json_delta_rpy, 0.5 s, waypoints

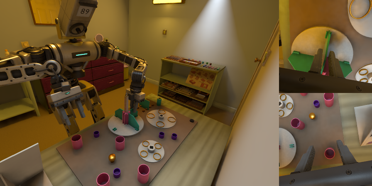R 427 -250 192, 42 1 -91, 2 -100 0, 53. L 465 76 87, -1 -10 -99, 100 -6 0, 15. Base. Camera 883 -454 547, -52 72 -46, 79 61 6

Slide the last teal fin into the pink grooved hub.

{"left": {"position": {"x": -1.7, "y": 10.1, "z": 30.1}, "rotation": {"roll": 0.0, "pitch": 0.0, "yaw": 6.1}}}
